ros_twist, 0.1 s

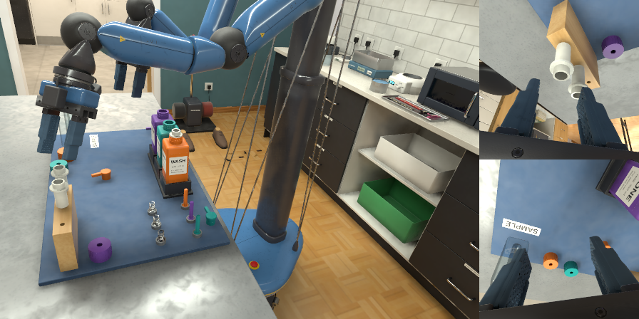R 536 -50 193, 24 8 -97, -34 94 0, 68. L 770 254 197, 37 29 -88, -62 79 0, 45. Base. Camera 830 881 532, -54 -68 -50, -82 57 12

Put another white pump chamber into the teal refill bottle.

right_twist: {linear: {x: 0.000, y: 0.000, z: 0.000}, angular: {x: 0.00, y: 0.00, z: 0.00}}
right_gripper: {position: 0.068}
left_twist: {linear: {x: -0.003, y: -0.004, z: -0.014}, angular: {x: 0.36, y: -0.46, z: 0.04}}
left_gripper: {position: 0.045}
cmd_vel: {linear: {x: 0.000, y: 0.000}, angular: {z: 0.00}}
